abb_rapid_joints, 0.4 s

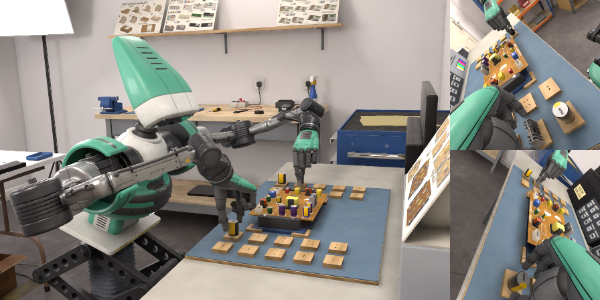R joints 124 77 -87 119 121 -70 -32, 462 -192 900, 0 3 -100, 27 96 3, 23, tips 15 20 125, 15 73 125, 7 43 74, -10 40 66, -22 39 59. L joints 101 67 -61 94 122 -91 -56, 520 258 905, 0 -3 -100, -1 100 -3, 29, tips 15 -16 124, 15 -78 125, 6 -44 74, -10 -40 66, -21 -39 60. Torso joints 95. Base. Camera 834 -1153 1282, -37 91 -20, 93 37 -3
T_ROB_R: MoveAbsJ [123.7,77.5,-86.6,119.4,121.4,-70.0,-32.5], vmax, fine, tool0;
T_ROB_R: g_MoveTo 22.5;
T_ROB_R: Set_thumb [15.2,20.4,124.7];
T_ROB_R: Set_index [14.9,72.6,125.2];
T_ROB_R: Set_middle [6.6,43.3,73.9];
T_ROB_R: Set_ring [-10.0,40.3,65.9];
T_ROB_R: Set_little [-21.7,39.4,59.4];
T_ROB_L: MoveAbsJ [101.2,66.7,-61.4,94.3,122.1,-90.8,-56.4], vmax, fine, tool0;
T_ROB_L: g_MoveTo 29.4;
T_ROB_L: Set_thumb [14.9,-16.2,124.5];
T_ROB_L: Set_index [15.2,-77.7,125.3];
T_ROB_L: Set_middle [6.1,-43.6,74.1];
T_ROB_L: Set_ring [-9.6,-40.3,65.7];
T_ROB_L: Set_little [-21.4,-38.8,59.5];
Set_torso [95.1];
Set_base [0.0,0.0,0.0];

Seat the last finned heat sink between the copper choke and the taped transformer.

T_ROB_R: g_MoveTo 22.7;
T_ROB_R: Set_thumb [15.3,20.6,124.7];
T_ROB_R: Set_index [14.8,72.2,125.2];
T_ROB_R: Set_middle [6.6,43.6,73.7];
T_ROB_R: Set_ring [-10.1,40.4,65.8];
T_ROB_R: Set_little [-21.5,39.1,59.1];
T_ROB_L: MoveAbsJ [100.4,67.0,-61.5,94.7,121.8,-90.1,-56.9], vmax, fine, tool0;
T_ROB_L: g_MoveTo 30.0;
T_ROB_L: Set_thumb [14.6,-15.8,124.5];
T_ROB_L: Set_index [15.4,-77.9,125.2];
T_ROB_L: Set_middle [6.5,-43.6,73.4];
T_ROB_L: Set_little [-21.2,-38.7,59.6];
